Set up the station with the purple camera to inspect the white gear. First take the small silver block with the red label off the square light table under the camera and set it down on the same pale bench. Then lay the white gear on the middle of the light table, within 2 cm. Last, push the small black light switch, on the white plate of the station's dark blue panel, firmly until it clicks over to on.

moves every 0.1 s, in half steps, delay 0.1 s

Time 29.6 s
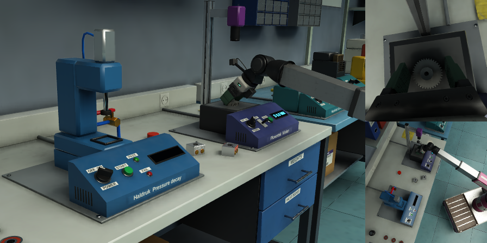C515 R545575632445573541560500580069e588545593

R500496498500500500500
hold
hold
hold
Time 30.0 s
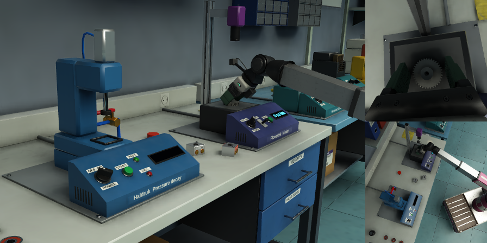C515 R545575632445573541560500580069e588545593

R510488488
R521478475
R541472454
R555472435
R566476416500498498500
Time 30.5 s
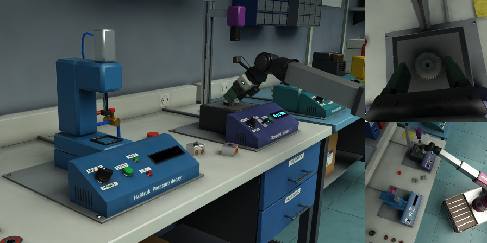C515 R551572626445573541560500580069e595541585

R569484405
R570492401499498496500
R570496401
R565504404498498498500
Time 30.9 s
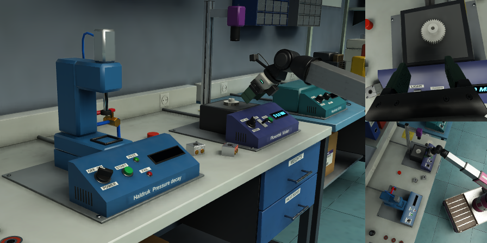C515 R565569608446574540559499581069e609540567

R560512411498498498500
R551524423
R544536437499498496500
R531548454
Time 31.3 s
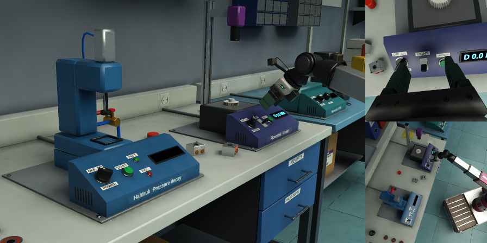C515 R575572592446574539558500581069e617542555

R520552469
R509546484
R503534493
R500518498
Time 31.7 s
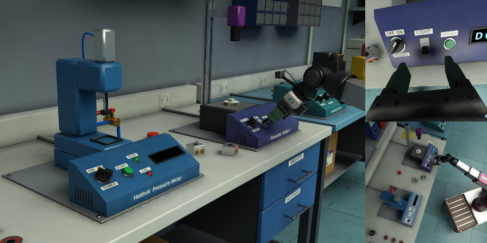C515 R580582586446575539558499582069e622551548

R500506498
hold
hold
R496504501498500500460
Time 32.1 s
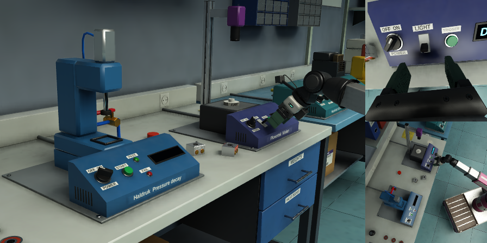C515 R580585585447575538558499582069e622553548

R493512504498500500460
R491518506500502500460
R492516508500502500460
R488510509500500500471
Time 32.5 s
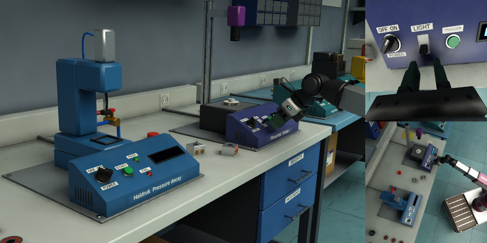C515 R579588587447575538558500581029e621556549

R484502512500500500500
R482494512
R484490512
R482488512
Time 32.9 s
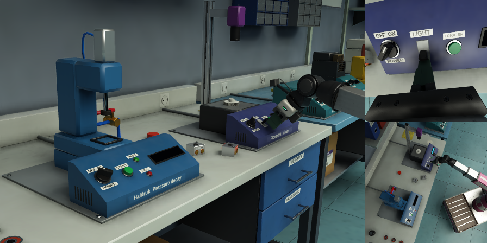C515 R576588589447575538558500581000e619556551

R482488512
hold
R495494503
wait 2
R505490495500500502540
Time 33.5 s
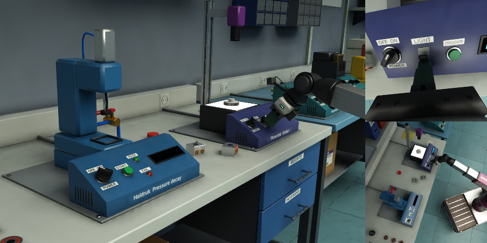C515 R575587590447576538558500581000e616555553

R519486484500500502540
R538474467500500502540
R552460456500500500540
R557444453500500500532
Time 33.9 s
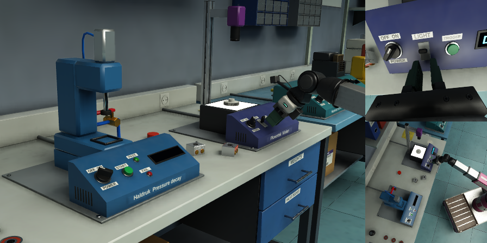C515 R578585587447576538558501581034e620553550

R556436455
R548438459
R538448467
R527462476
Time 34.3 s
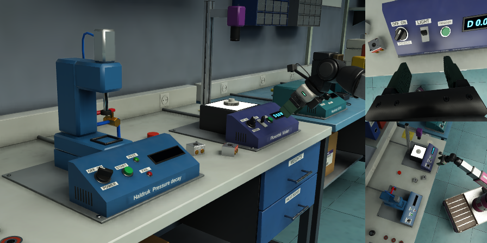C515 R589573579447576538558501581066e631543542

R517474484
R508486490
hold
hold
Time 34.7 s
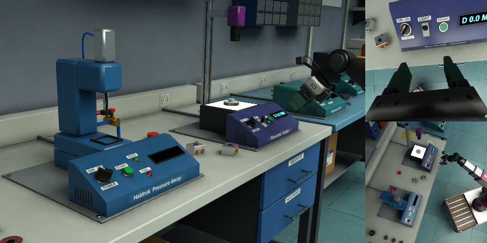C515 R593568575447576538558501581066e634539538

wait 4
R498500500
hold
hold
hold
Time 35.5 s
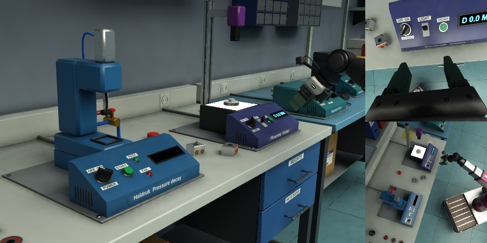C515 R593568575447576538558501581066e634539538

hold
hold
hold
hold
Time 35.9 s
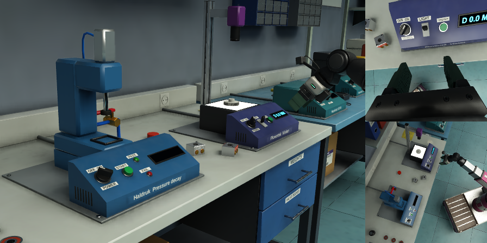C515 R593568575447576538558501581066e634539538

hold
hold
hold
hold
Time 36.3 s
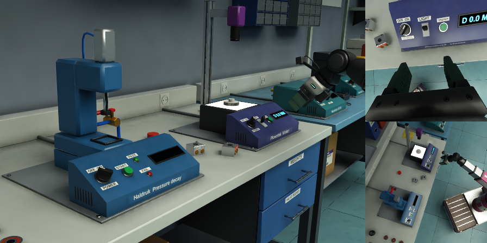C515 R593568575447576538558501581066e634539538

done
